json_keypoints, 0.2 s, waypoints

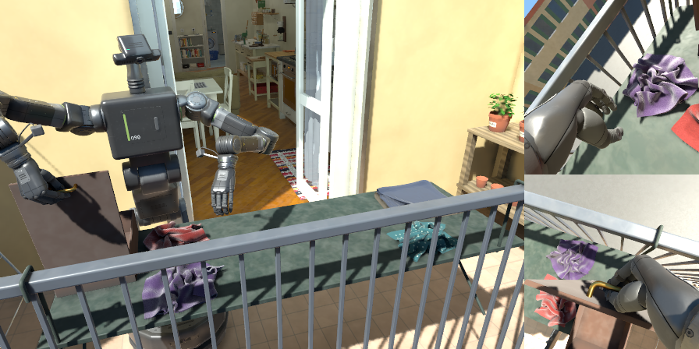R 492 -260 1155, -49 51 -71, 79 -7 -61, 0, tips 15 46 122, 21 53 126, 5 46 123, -12 47 121, -27 49 110. L 465 194 982, 0 0 -100, -86 51 0, 31, tips 15 -23 124, 21 -69 126, 4 -70 125, -12 -70 121, -27 -73 110. Base. Camera 1576 -33 1623, -86 30 -42, 34 94 -4
{"right": {"points": [551.3, -320.8, 1239.4, 484.3, -258.9, 1160.8, 500.2, -260.3, 1148.7], "thumb": [15.4, 46.1, 122.2], "index": [20.7, 52.8, 125.9], "middle": [4.6, 46.3, 123.2], "ring": [-12.3, 47.5, 121.2], "little": [-27.2, 49.3, 109.6]}, "left": {"points": [465.2, 193.7, 1102.4, 442.8, 206.7, 982.5, 486.8, 180.5, 982.3], "thumb": [14.6, -23.5, 124.4], "index": [20.6, -69.2, 125.8], "middle": [3.9, -70.1, 125.0], "ring": [-12.3, -69.7, 121.1], "little": [-27.2, -72.6, 109.6]}, "base": [0.0, 0.0, 0.000]}

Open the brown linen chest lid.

{"right": {"points": [554.3, -321.9, 1239.0, 486.8, -259.9, 1160.9, 502.6, -261.4, 1148.7], "thumb": [18.0, 66.4, 111.1], "index": [19.5, 35.3, 118.1], "middle": [4.1, 44.8, 121.8], "ring": [-12.3, 48.3, 121.2], "little": [-28.0, 50.2, 109.6]}, "left": {"points": [464.7, 193.1, 1102.6, 442.4, 205.9, 982.6, 486.3, 179.7, 982.5], "thumb": [14.4, -23.0, 124.2], "middle": [4.2, -70.6, 124.7], "ring": [-12.4, -69.0, 121.3]}, "base": [0.1, 0.0, 0.000]}
